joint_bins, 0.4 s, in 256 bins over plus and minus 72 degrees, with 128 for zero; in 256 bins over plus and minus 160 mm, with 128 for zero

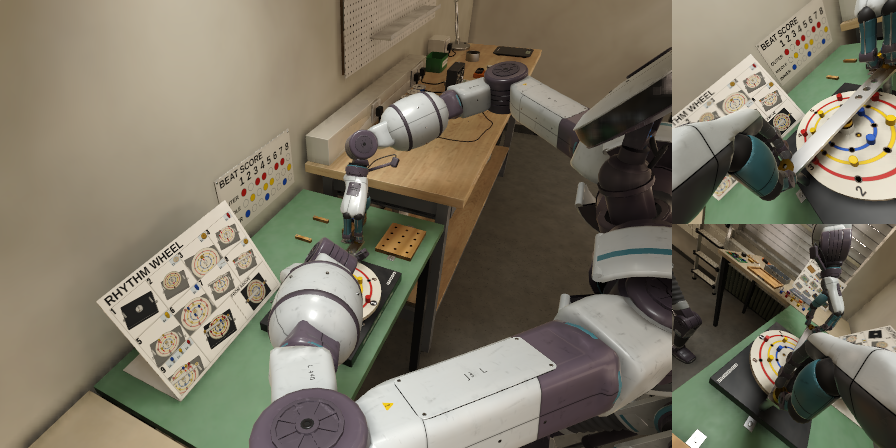R joints 123 50 -109 99 125 -56 -64, 678 -155 142, -1 -2 -100, -13 99 -2, 4, tips 18 49 150, 33 71 153, 8 75 153. L joints 123 54 -110 122 49 -56 67, 677 148 134, 1 1 -100, -96 27 -1, 17, tips 26 -40 153, 33 -80 155, 8 -75 154. Torso joints 445. Base. Camera 246 748 923, 39 -70 -60, -89 -46 -4

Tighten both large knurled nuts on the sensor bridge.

145 132 106 145 95 160 199 7 128 125 129 128 130 128 128 129 128 128 128 128 128 128 128 128 5 128 128 128 128 129 128 128 128 128 129 128 128 128
